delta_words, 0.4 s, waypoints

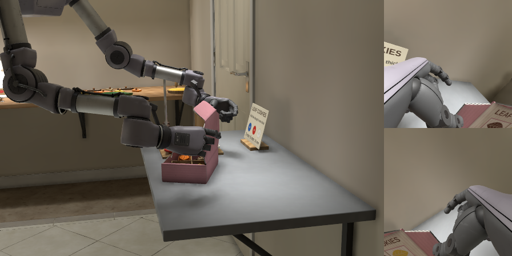R 30 311 1258, 44 38 81, 89 -10 -44, 40, tips 15 9 125, 24 84 126, 5 43 75, -11 40 66, -27 38 60. L 107 311 1586, 4 38 -92, -100 9 -1, 40, tips 15 -9 125, 24 -84 126, 5 -44 74, -11 -40 66, -27 -38 60. Base. Camera 1247, -1 21 98, 100 3 0

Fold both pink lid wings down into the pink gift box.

R right 18 away 43 ccw 3 tipleft 1t500500500i500500500m500499500r500500500l500501500 L left 2 near 43 cw 2 tipleft 1 open 1t500500500i501500500m500500500r500500499l500500500 B500500500
